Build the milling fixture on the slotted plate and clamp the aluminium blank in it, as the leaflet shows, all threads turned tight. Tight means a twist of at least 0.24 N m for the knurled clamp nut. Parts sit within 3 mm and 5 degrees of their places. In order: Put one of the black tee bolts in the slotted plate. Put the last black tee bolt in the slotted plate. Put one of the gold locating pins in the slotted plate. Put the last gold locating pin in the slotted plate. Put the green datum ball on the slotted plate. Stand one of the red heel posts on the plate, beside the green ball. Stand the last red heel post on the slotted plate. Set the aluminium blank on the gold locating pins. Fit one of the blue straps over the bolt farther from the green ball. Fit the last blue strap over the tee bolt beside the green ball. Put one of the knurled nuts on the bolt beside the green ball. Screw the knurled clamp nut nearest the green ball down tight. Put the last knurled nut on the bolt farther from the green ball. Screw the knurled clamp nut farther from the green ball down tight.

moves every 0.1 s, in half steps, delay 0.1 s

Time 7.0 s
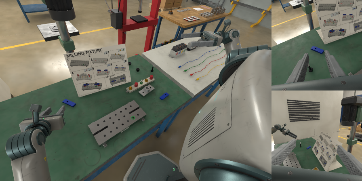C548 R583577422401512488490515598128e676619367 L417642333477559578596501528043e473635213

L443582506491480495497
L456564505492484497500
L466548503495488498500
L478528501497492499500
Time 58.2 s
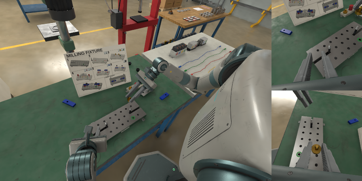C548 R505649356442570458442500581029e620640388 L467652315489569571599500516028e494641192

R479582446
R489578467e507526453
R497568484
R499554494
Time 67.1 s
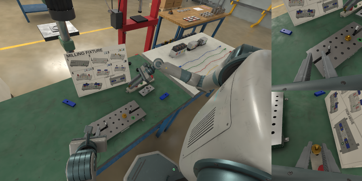C548 R507668406433570475465500594029e631633394 L468652315489569572599500516028e494641191

R463462372500460500500e441510510
R459468365500456500500e432514510
R460476362498454501500e423516505
R460480362498454501500
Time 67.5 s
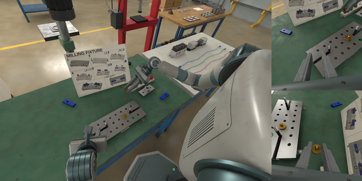C548 R501662386440570461446500584029e621635395 L467652315489569571599500516028e494641191

R462486361500454500500
R462490361500454500500
R462494361500454500500
R462500365500456500500e396520475
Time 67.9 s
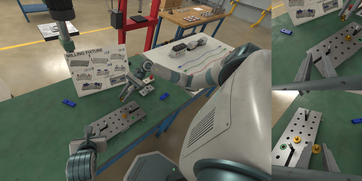C548 R495660364452570447426500567029e606637395 L467652315489569571599500516028e494641191

R465506371500458500500e400520469
R467514381500460500500e404518465
R473520398500466500500
R480528419500472500500
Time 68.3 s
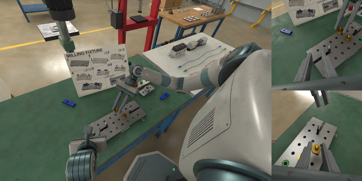C548 R489661343466570437412500547029e591640389 L467652315489569572599500516028e494641191

R487534444500482500500
R494536468500490500500
R498526486
hold
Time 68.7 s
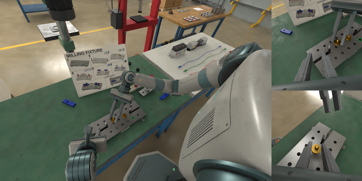C548 R486667334473570434408500538029e586642386 L467652315489569572599499516028e494641191

hold
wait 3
R503498501
hold
R503498503
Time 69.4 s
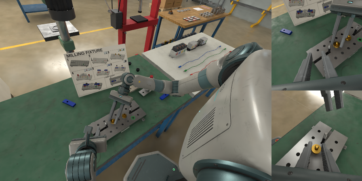C548 R486668334473570434407500538029e586642386 L467652315489569572599499516028e494641191

hold
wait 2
R502500499
R502504499
R504506498
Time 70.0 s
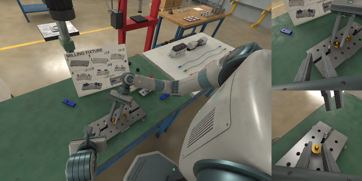C548 R486668334473570434407500538029e587642386 L467652315489569572599499516028e494641191

R504508498
R502508499
R502508499
hold
